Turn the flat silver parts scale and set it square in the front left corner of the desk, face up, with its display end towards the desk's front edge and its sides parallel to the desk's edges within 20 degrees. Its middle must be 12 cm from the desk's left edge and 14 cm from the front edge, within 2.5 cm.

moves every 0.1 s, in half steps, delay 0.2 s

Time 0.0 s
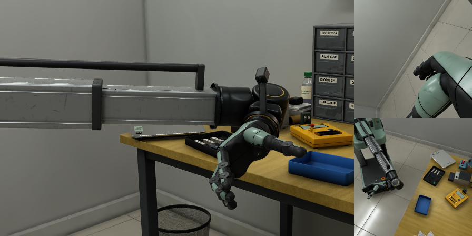C513 R529559411528509405409535476096t515488623i521606624m504606625r487607622e516546464

hold
R503496505502496501500
R508490515505490507500
R514482530508480512500
R519476543510472516500
R520474554511466520500
R521474561512462523500
R522474566510458525500
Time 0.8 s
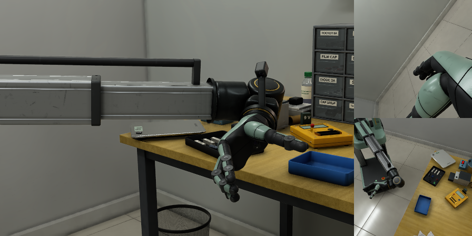C513 R531557415536514408410531470096t515488623i521606624m504606625r487607622e514543467

R524474571509458526500
R521474574509456526500
R520478575507456525500
R517480578506456526500
R516480580505456525500
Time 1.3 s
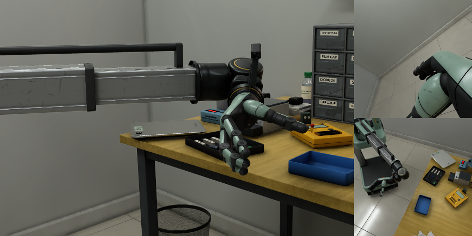C513 R536553429555528422417519448096t515488623i521606624m504606625r487607622e507536478

R514482581503456527500
R512484584502456525500
R510486586502456525500
R506488587500456524500
R504490588499456523500
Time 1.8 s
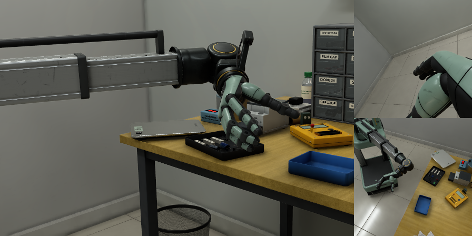C513 R540550446570542442433507426096t515488623i521606624m504606625r487607622e498530489

R501492591499456523500
R500492592496454523500
R495494594496454523500
R493494594494454522500
R490496594493454520500
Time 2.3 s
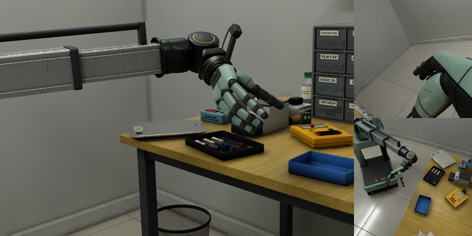C513 R541549465576554464458498409096t515488623i521606624m504606625r487607622e489526499

R487498597491454519500
R484500598491454519500
R482502598489454519500
R477502597489454519500
R474504597487452518500
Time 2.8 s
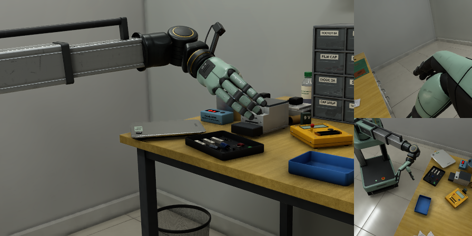C513 R539548485576563484489489401096t515488623i521606624m504606625r487607622e479523508

R472506597487452515500
R467508599487452515500
R465510599485454514500
R463510598485454514500
R459510597485454511500
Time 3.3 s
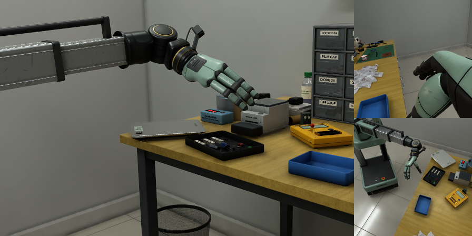C513 R533550505570572502523480405096t515488623i521606624m504606625r487607622e468523516

R457512595484452510500
R452514596484452510500
R450516594482452508500
R447516595483452507500
R444518592482454506500
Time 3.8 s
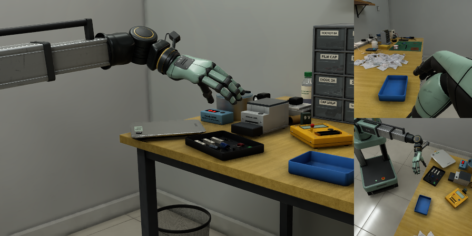C513 R525553525561578514553473420096t515488623i521606624m504606625r487607622e457524523

R440520591482454503500
R438520590480454501500
R437522588482452500500
R433524587482452500500
R430526585480452499500
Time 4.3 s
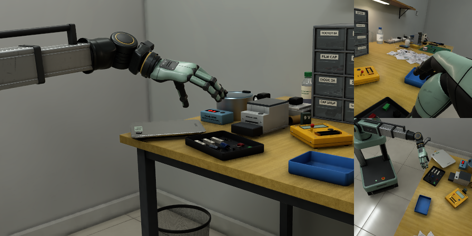C513 R513557545552582521576466444096t515488623i521606624m504606625r487607622e446527529

R427528585481454497500
R427528582480454496500
R424530579481454494500
R420532577481454494500
R419534575481454491500
